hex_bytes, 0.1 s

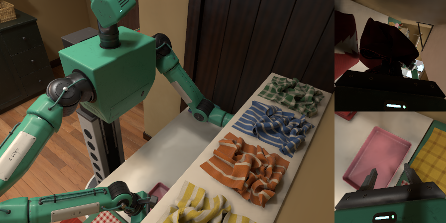R -14 891 419, 57 82 2, 3 1 -100, 70. L 394 868 610, -60 29 -75, -18 -96 -22, 7. Base. Camera 1812, 2 66 75, 100 -3 0

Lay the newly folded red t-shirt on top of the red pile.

8008008008008008005CB7FD7CA7D78197FF7FFF28800800800
